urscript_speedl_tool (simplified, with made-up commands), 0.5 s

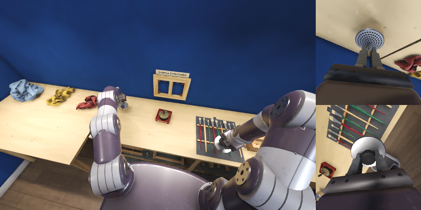R 386 667 267, 14 97 21, 44 13 -89, 38. L -313 781 683, -9 92 38, -97 1 -25, 15. Base. Head 12 50. Camera 1643, 0 77 64, 100 0 0

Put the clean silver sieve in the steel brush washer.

right: speedl(in_tool([0.000, 0.000, 0.000, 0.00, 0.00, 0.00]), a=5)
right: rq_move(254)
left: speedl(in_tool([-0.060, -0.045, -0.206, 0.03, 0.00, 0.07]), a=5)
left: rq_move(255)
set_base([0.000, 0.000, 0.000])
set_head([0.00, 0.00])
